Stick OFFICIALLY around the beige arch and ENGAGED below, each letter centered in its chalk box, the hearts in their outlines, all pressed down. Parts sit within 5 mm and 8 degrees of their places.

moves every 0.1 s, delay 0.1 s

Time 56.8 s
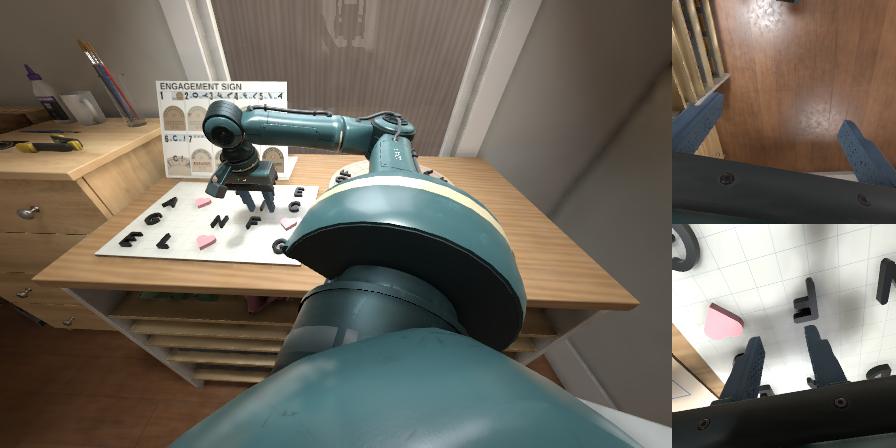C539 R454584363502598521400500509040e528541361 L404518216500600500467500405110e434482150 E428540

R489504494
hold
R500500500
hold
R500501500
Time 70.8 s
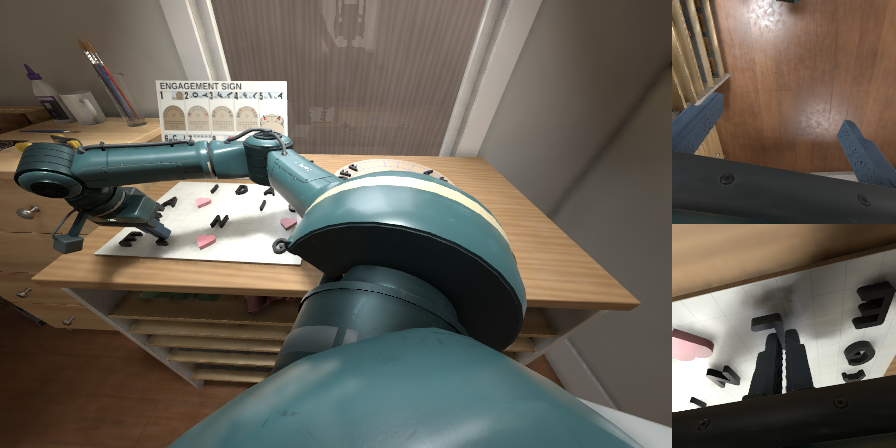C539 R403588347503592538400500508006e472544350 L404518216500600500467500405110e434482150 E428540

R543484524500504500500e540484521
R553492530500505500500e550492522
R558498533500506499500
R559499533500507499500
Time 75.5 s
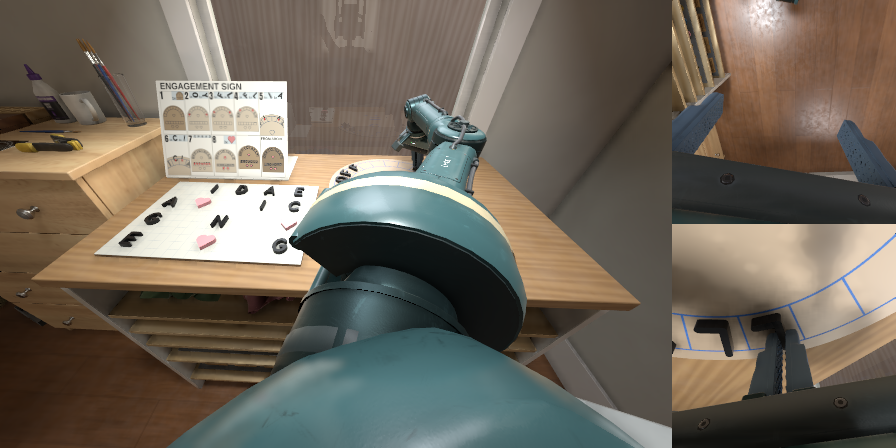C539 R578592439528592526432500573006e556541350 L404518216500600500467500405110e434482150 E428540

hold
hold
R500501500
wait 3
R500501500500500500510
R500501500500500500508
hold
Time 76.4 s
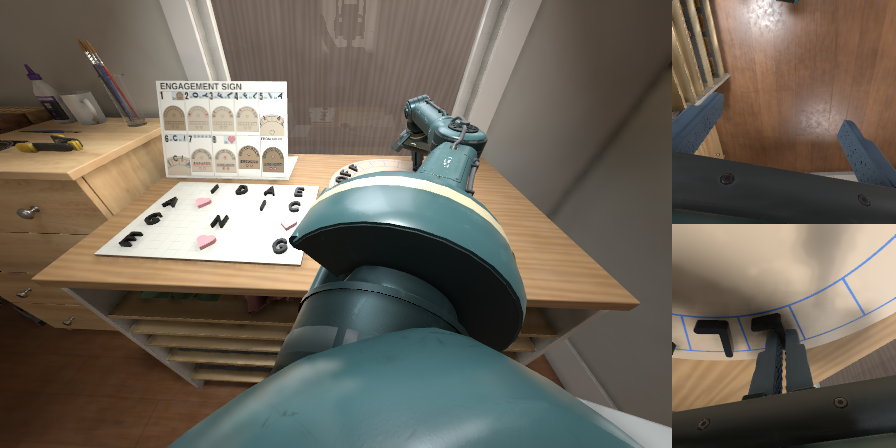C539 R578592439528592526432500573009e556542350 L404518216500600500467500405110e434482150 E428540

hold
R500497500
R500492500
R501490499
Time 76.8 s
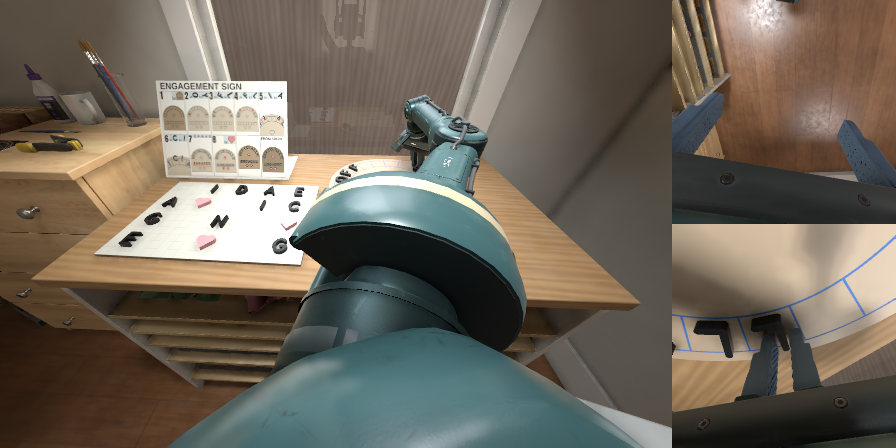C539 R578592439528592526432500573014e556541350 L404518216500600500467500405110e434482150 E428540

R505494495
R508499493
R505502495
R501504499
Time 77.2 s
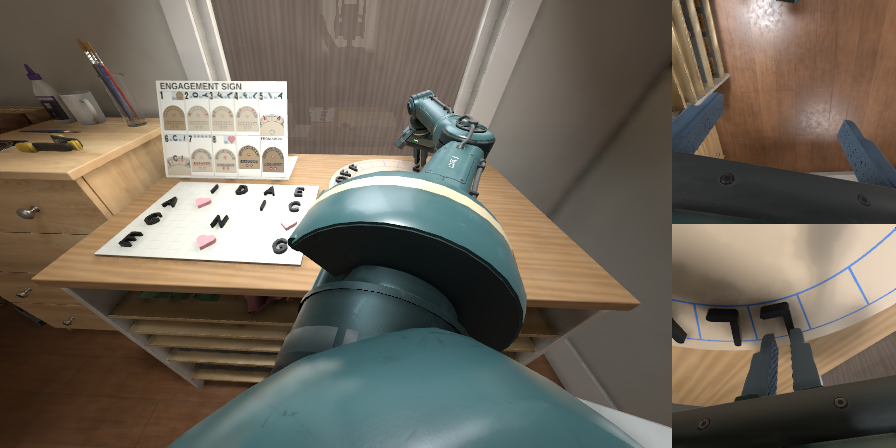C539 R580589437528592526432500573014e559541348 L404518216500600500467500405110e434482150 E428540

R500507500
R500507500
hold
R500501500
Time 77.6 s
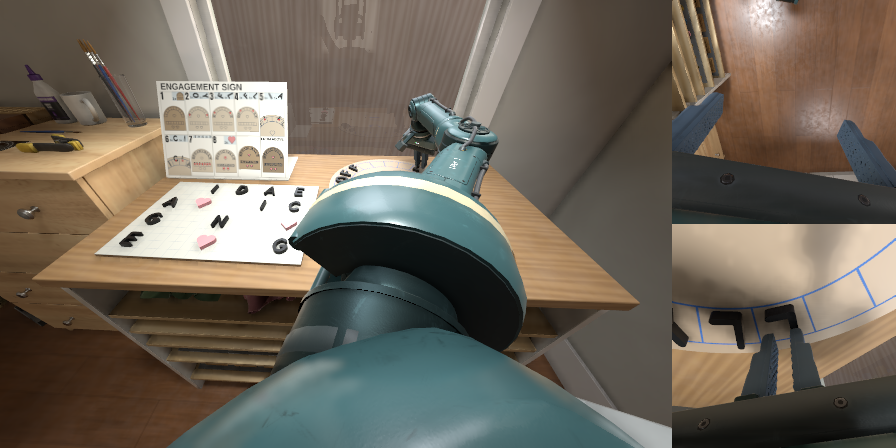C539 R580590437528592527432500573014e559541348 L404518216500600500467500405110e434482150 E428540

R500490500
R500483500
R500487499
hold
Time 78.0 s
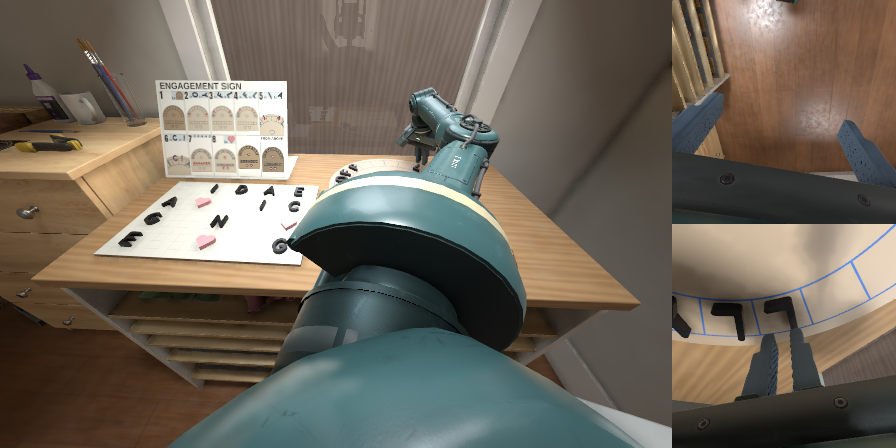C539 R580586437528592526432500573014e559540348 L404518216500600500467500405110e434482150 E428540

hold
hold
hold
R491496497500499500507
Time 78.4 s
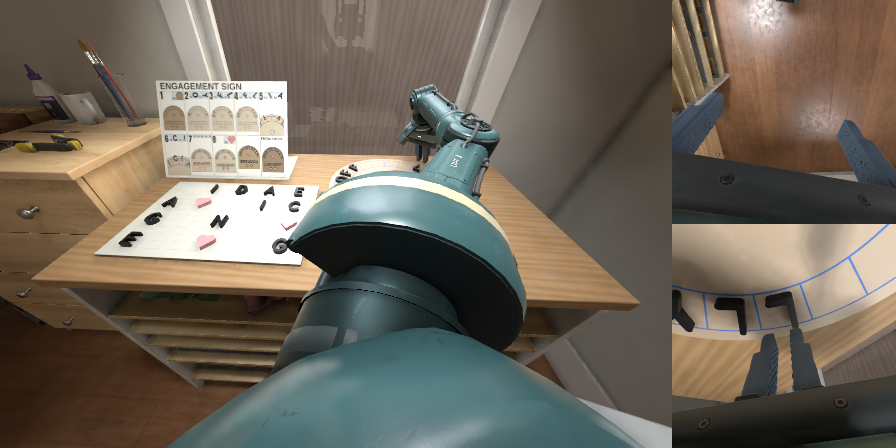C539 R580585437528592526432500573014e559540348 L404518216500600500467500405110e434482150 E428540

R480491494500498500500
R467489489500497500500
R455491486500496500500
R446495483500495500500
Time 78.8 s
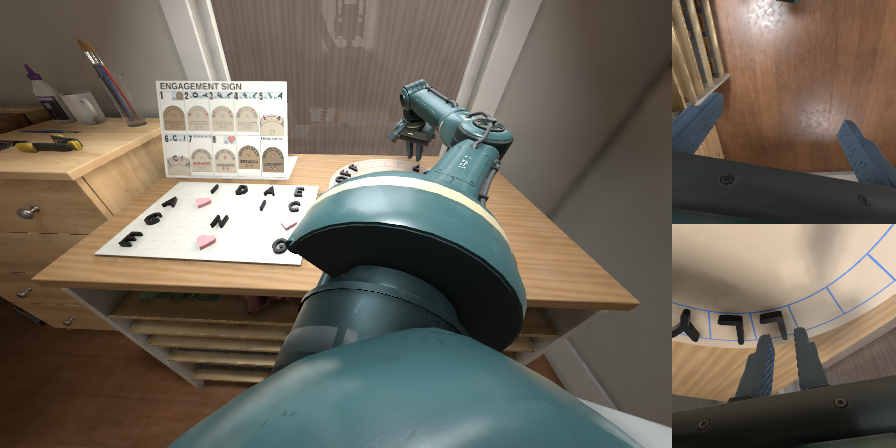C539 R569582434527592527429500571021e562539345 L404518216500600500467500405110e434482150 E428540

R440498481500494500500
R438500481499493500500
R437501481499492500500
R436501482500491500500
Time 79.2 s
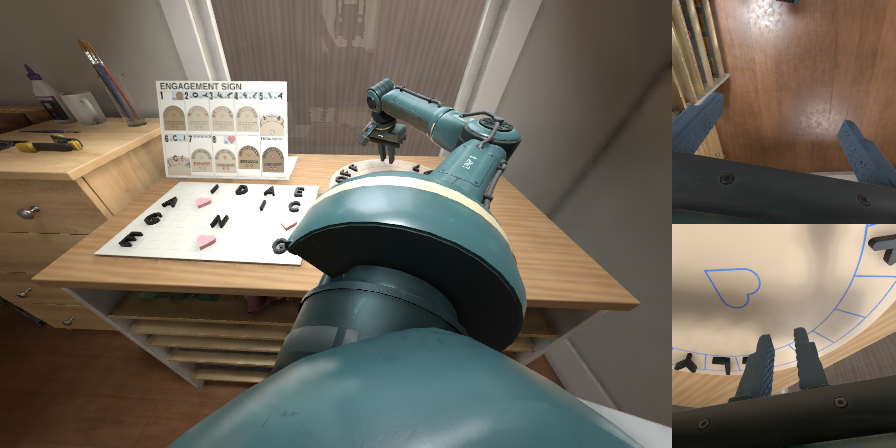C539 R543581426525592530423500564021e564538344 L404518216500600500467500405110e434482150 E428540

R436501482500491500500
R437500482499491500500
R437501482499491500500
R436501483500490501500
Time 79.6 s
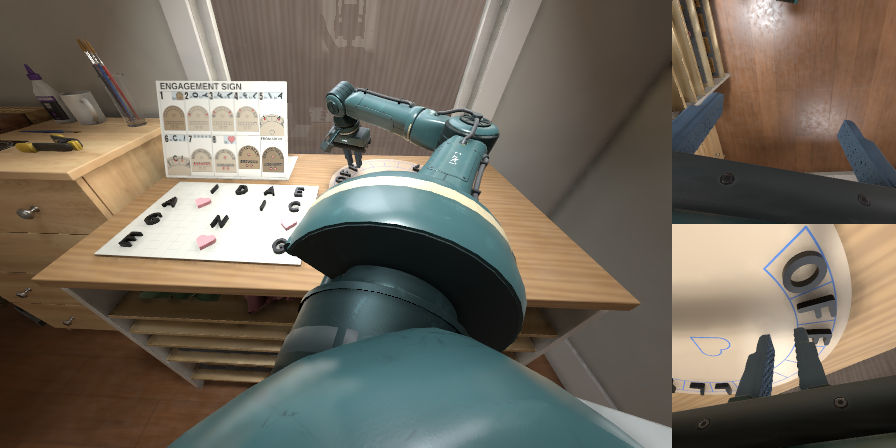C539 R515581419521592533415501552021e558538348 L404518216500600500467500405110e434482150 E428540

R436500484500490501500
R436500485500490500500
R437501486500490500500
R436501486500490500500
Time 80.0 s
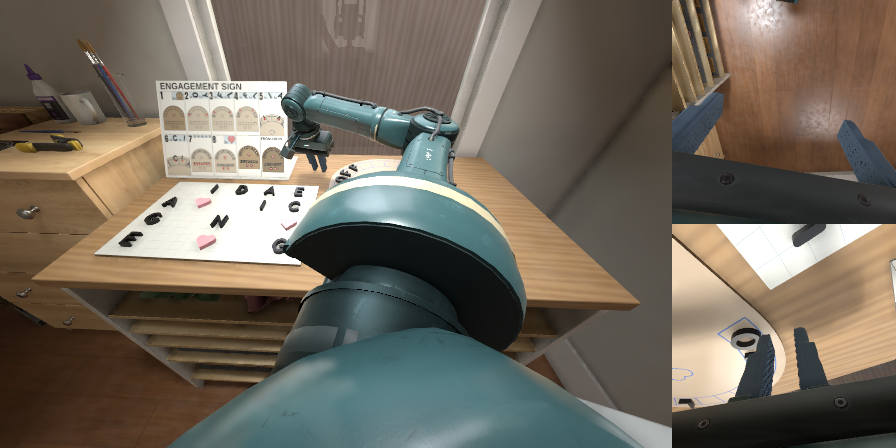C539 R487581412516592536408500539021e545539356 L404518216500600500467500405110e434482150 E428540

R436500487500490500500
R435500488500491501500
R436501489500491501500e450501507 Le500500500
R435501489500491500500
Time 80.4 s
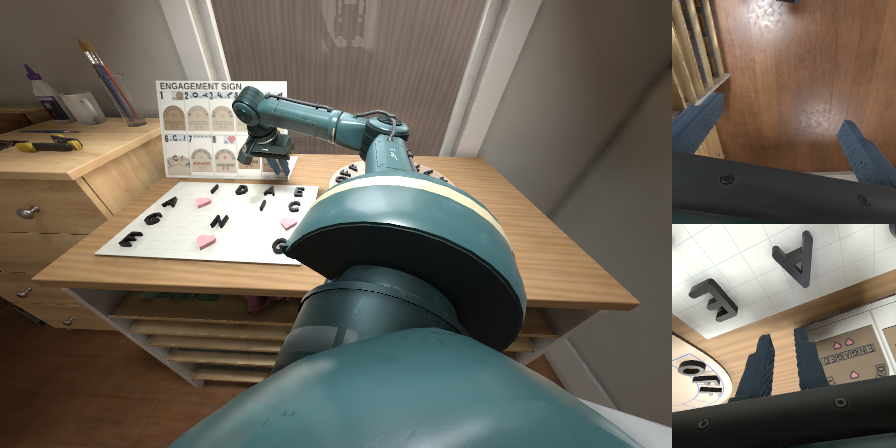C539 R458581407510592537403500526021e525542362 L404518216500600500467500405110e434482150 E428540

R435499490500492500500
R435502491500492500500
R436503493500493501500
R441506494500494501500
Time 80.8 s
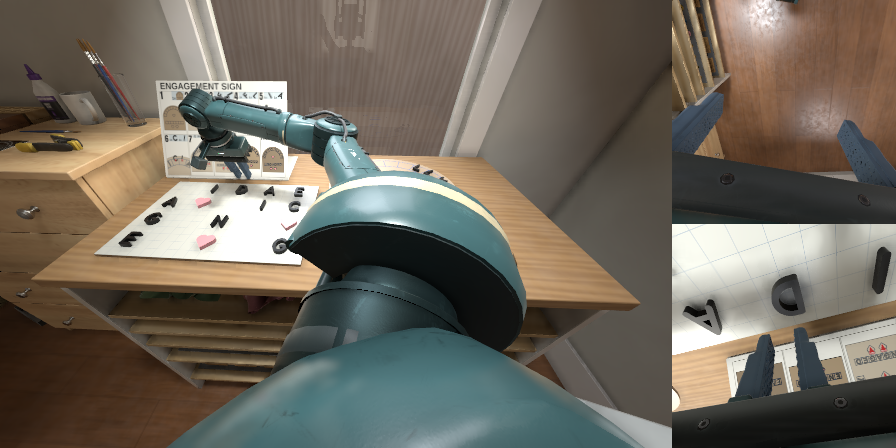C539 R430582403506592538401501514021e501542361 L404518216500600500467500405110e434482150 E428540

R450508495500495500500
R463509497
R475507499501498501500
R488504500
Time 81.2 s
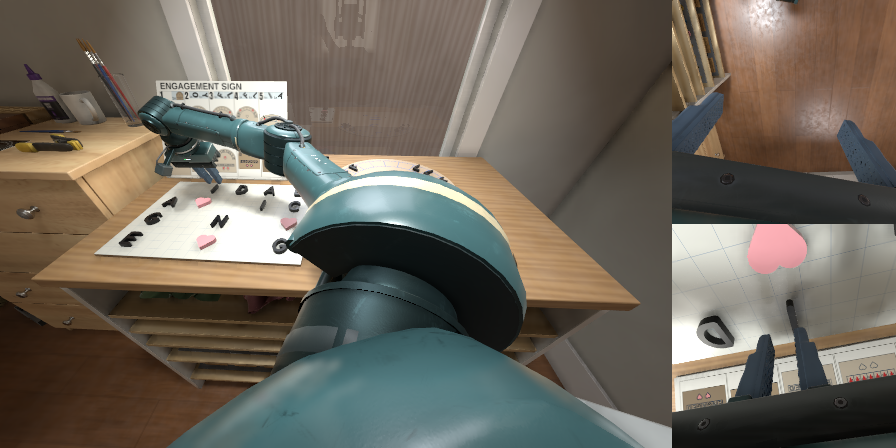C539 R410585402504592538400501508021e479542354 L404518216500600500467500405110e434482150 E428540

hold
hold
hold
hold
R501500501
